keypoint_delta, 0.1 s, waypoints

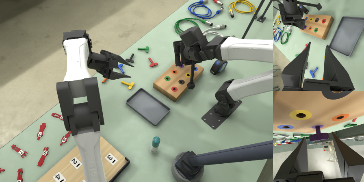R 228 714 687, -15 66 73, -98 3 -22, 60. L -5 604 528, 82 52 21, -27 70 -67, 36. Camera 777, 3 81 59, 100 -3 0

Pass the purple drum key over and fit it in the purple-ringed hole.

R495469496499500500499499500 L500500500501497504499503498
